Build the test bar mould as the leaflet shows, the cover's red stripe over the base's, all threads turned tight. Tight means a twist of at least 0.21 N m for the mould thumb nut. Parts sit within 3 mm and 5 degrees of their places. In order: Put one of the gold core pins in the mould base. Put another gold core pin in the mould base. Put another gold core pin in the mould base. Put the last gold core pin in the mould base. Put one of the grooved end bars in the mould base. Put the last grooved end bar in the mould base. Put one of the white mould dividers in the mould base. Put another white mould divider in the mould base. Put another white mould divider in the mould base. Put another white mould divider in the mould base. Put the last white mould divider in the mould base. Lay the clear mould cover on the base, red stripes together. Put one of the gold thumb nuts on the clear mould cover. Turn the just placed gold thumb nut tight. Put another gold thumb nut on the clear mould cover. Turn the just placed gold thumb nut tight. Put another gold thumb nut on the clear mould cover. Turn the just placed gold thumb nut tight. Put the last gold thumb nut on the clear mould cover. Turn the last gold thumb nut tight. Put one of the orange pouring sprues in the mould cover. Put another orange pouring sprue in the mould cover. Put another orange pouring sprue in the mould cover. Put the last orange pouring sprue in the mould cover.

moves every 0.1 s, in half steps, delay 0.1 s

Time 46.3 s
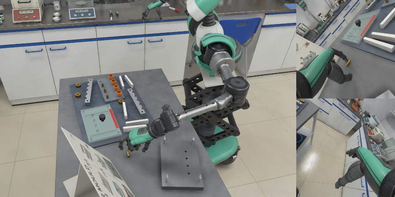C538 R512662667500600500400500502096t515488623i521606624m504606625r487607622l472604602e586662716 L495702424491600502599509486057t515482624i522426625m505394625r490460566l478461559e594655460

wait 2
Lt500503501i499496501m499507500
Lt499512502i497485502m499527495
Lt500522500i495477500m501555472
Lt500524498i494478498m502550455
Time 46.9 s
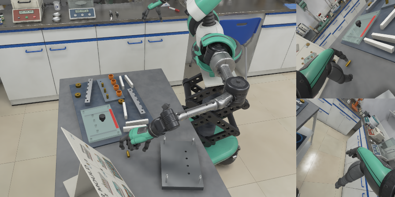C538 R512662667500600500400500502096t515488623i521606624m504606625r487607622l472604602e586662716 L495702424491600502599509486061t515491626i520415627m503415622r490460566l478461559e594655460

Lt500517497i496484496m504527462
Lm501507481
Lt500503499m500502493
Li500499500m500501495
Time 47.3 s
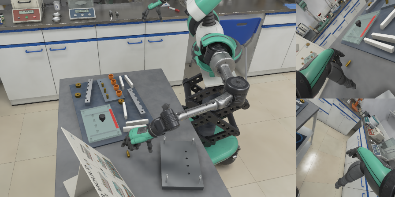C538 R512662667500600500400500502096t515488623i521606624m504606625r487607622l472604602e586662716 L495702424491600502599509486071t515511623i515395624m506456579r490460566l478461559e594655460

hold
hold
L490494498499488497500t500492502i500503501
L481490494500476496500t500486502i500508502
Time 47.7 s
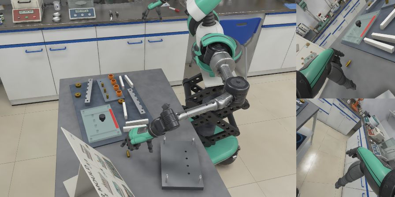C538 R512662667500600500400500502096t515488623i521606624m504606625r487607622l472604602e586662716 L495702424491600502599509487071t515512623i515394624m506457575r490460566l478461559e594655460

L474490495501468494500t500485500i500511502
L474492495501468494500t500489495i500513499
L472494494499468493500t500491489i500511494
L475498493501468494500t501489484i500510488
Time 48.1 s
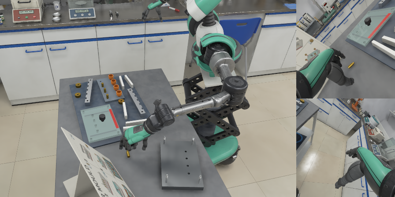C538 R512662667500600500400500502096t515488623i521606624m504606625r487607622l472604602e586662716 L491701423495600500600505505048t515495623i515408626m506457575r490460566l478461559e591654460

L478508495501472494500t501490487i501511484
L485522496501480494500t501489493i501510489
L491532496500488496500t501490497i501510494
L496534498t501490499i501509499
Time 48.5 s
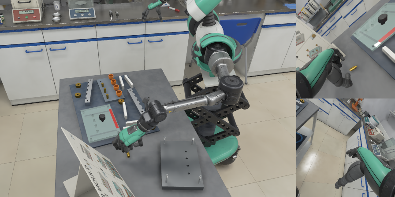C538 R512662667500600500400500502096t515488623i521606624m504606625r487607622l472604602e586662716 L486703422500600500597500525024t516480607i516425608m506457575r490460566l478461559e586654460

L500522500i501505500
Li501505500
Lt499505500i500502499m500500499
Lt500505500i500502500m500500499
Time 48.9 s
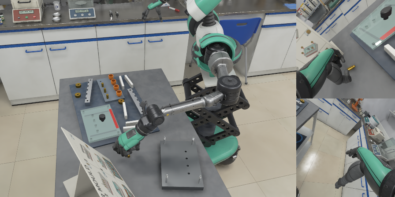C538 R512662667500600500400500502096t515488623i521606624m504606625r487607622l472604602e586662716 L486707421501600500596499527012t517472606i517432608m506457575r490460566l478461559e586654460

Lt500499500i500501500m501500500
Lt500497499i500504499m500500499r500500499
Lt500499500i500501500m500500501r499500500
L503504499499500502500t500499500i500502500
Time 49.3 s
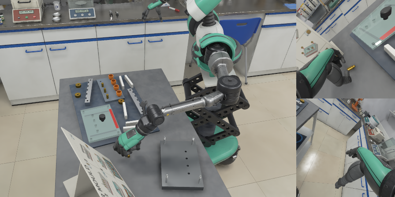C538 R512662667500600500400500502096t515488623i521606624m504606625r487607622l472604602e586662716 L486707421501600500596499527012t517473606i518435607m506457573r490460566l478461559e586654460

L504510500t501495499i501504499m500500498r500500498l500499498
L504520500t501498500i500499500m500499500r501500500l501500500
L503528499m500500501r500500501
L503532499l500500501
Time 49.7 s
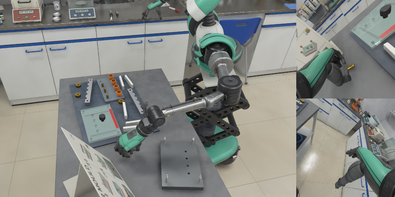C538 R513662667500600500400500502096t515488623i521606624m504606625r487607622l472604602e586662716 L487710421500600500596500526009t518470606i518436607m506456573r490460565l479461559e587654460

L500526500
L500518500
L500512500
hold
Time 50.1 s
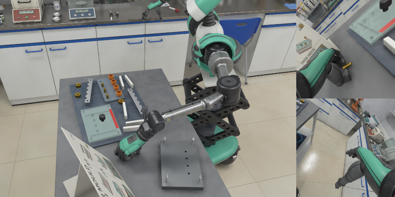C538 R512662667500600500400500502096t515488623i521606624m504606625r487607622l472604602e586662716 L487715421500600500596500527011t518471606i518435607m506457575r490460566l478461559e586654460

hold
L500504500
Lt499501501
Li499500501
Lt500497501i500502501
Lt500495501i500504501
Lt500496500i500505500
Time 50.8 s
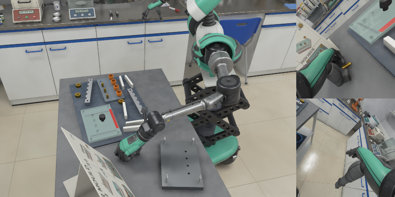C538 R513662667500600500400500502096t515488623i521606624m504606625r487607622l472604602e586662716 L487715421499600500596501527007t517469606i518436608m506457574r490460566l478461559e586654460

Lt500497500i501505500
Li501505500
hold
Li500499500
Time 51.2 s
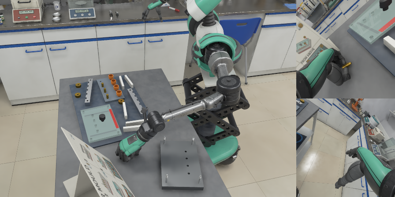C538 R513662667500600500400500502096t515488623i521606624m504606625r487607622l472604602e586662716 L487715421499600500596501527002t517466606i519442607m506457574r490460566l478461559e586654460

Lt500500499i500501499m500500499r500500499
Lt500499499i500503499m500500497r500500497l501500497
hold
Lt500497499m500500497r500500497
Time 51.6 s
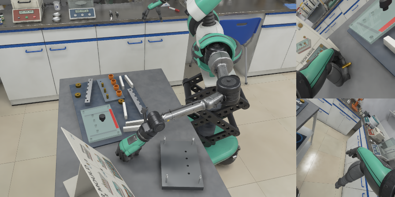C538 R512662667500600500400500502096t515488623i521606624m504606625r487607622l472604602e586662716 L487715421499600500596501527001t517466606i519443607m506457572r490460564l479461557e586654460

Li500503500m500500497r500500497l501499498
Lm500500497l501499498
Lm500500497r500500497l500500498
Lt501497499m500500497l500500498
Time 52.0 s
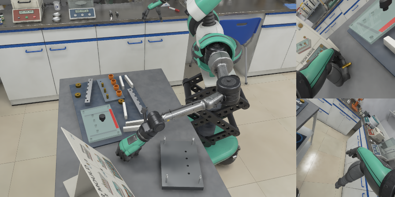C538 R513662667500600500400500502096t515488623i521606624m504606625r487607622l472604602e586662716 L487715421499600500596501527001t517466606i519443607m506457568r490460561l479460555e586654460

hold
L502496501i501504499m500499498r500499498l500499499
L502486501
L512474498502494501500e517504501
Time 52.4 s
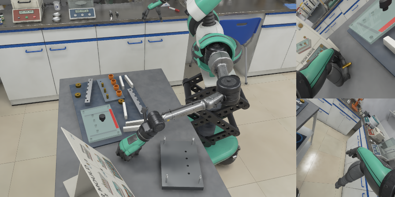C538 R512662667500600500400500502096t515488623i521606624m504606625r487607622l472604602e586662716 L487714421500600500596500527001t518466606i519443608m507456566r490459559l478460553e586654460

L528468495502484501500e535504500
L550470491500474500500t500496498m500500499r500498499l500499499e554506501
L563472490500468500500
L573480488500464500500
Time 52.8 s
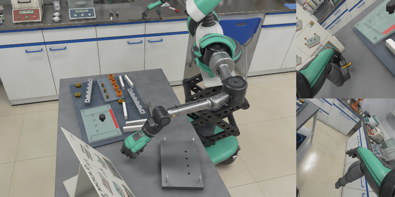C538 R512662667500600500400500502096t515488623i521606624m504606625r487607622l472604602e586662716 L495708420499600500591501541001t518466606i519443608m507456565r490458557l478458552e596655460

L575484488501462498500
L575486488501462498500
L573488488503462499500
L574490486503462499500e554502517
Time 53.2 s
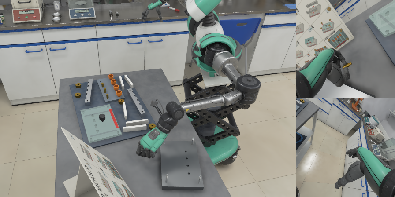C538 R512662667500600500400500502096t515488623i521606624m504606625r487607622l472604602e586662716 L510705417499600500577500564001t518466606i519443608m507456564r490457557l478458552e609654463

L573490488501462498500e547504518
L575492488500462500500e548500520
L575498488501462498500e545500522
L571488487500462500500e543498521
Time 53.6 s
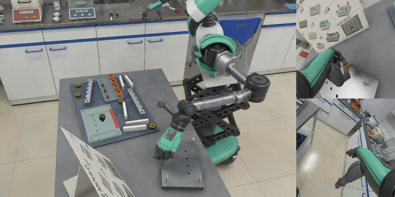C538 R512662667500600500400500502096t515488623i521606624m504606625r487607622l472604602e586662716 L525704414499600500557500582001t518466606i519443608m507456564r490457557l478458552e619654467

L573494488501462498500
L575496487503462499500
L573498488503462499500
L573500488501462498500
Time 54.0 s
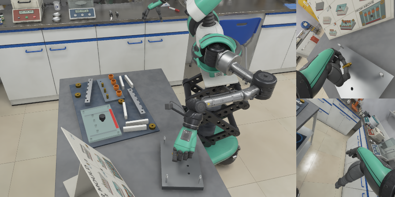C538 R513662667500600500400500502096t515488623i521606624m504606625r487607622l472604602e586662716 L540703411499600501533500594001t518466606i519443608m507456564r490457557l478458552e626653471

L573502488501462498500e531500520
L571506487500464500500e527504518
L566510489500466500500e523502517
L551518493501474498500e518500514
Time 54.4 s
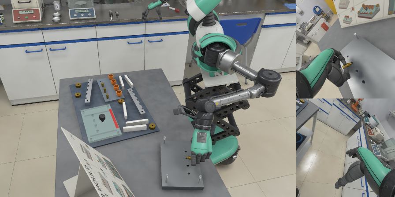C538 R513662667500600500400500502096t515488623i521606624m504606625r487607622l472604602e586662716 L554704409499600500508500600001t518466606i519443608m507456564r490457557l478458552e632653474

L528524497501486498500
L510522498
L503512499
hold
